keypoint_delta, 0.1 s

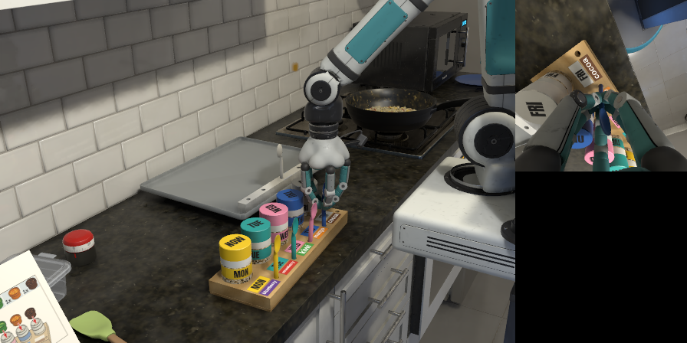R 122 527 1087, 1 100 -2, -43 -1 -90, 4, tips 0 -9 146, 9 -2 148, 6 9 147, -7 9 146, -10 -3 147. Base. Camera 616, -2 38 92, 100 4 0

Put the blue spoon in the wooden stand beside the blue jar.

R500506500497499496501499504t500508496i485504490m492490492r507491493l514507491
